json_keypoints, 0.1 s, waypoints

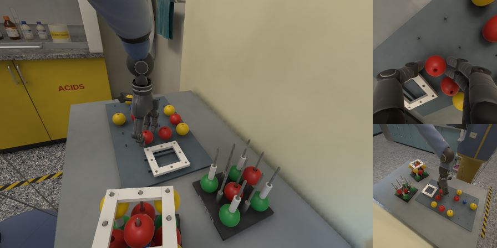R 699 -60 47, 1 0 -100, 53 85 1, 52, tips 0 -38 176, 15 37 178, -15 37 178. Base. Camera 628 -567 471, 34 74 -59, 93 -35 9
{"arm": {"points": [697.8, -60.7, 166.9, 679.5, -90.9, 46.7, 717.6, -29.8, 47.1], "thumb": [0.0, -37.9, 176.4], "index": [15.2, 36.6, 177.8], "middle": [-15.2, 36.6, 177.8]}, "base": [0.0, 0.0, 0.000]}

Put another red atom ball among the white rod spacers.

{"arm": {"points": [698.6, -59.9, 167.1, 683.6, -83.2, 47.1, 713.3, -37.0, 47.0], "thumb": [0.0, -31.3, 176.4], "index": [15.2, 29.9, 177.8], "middle": [-15.2, 30.0, 177.9]}, "base": [0.3, 0.0, 0.000]}
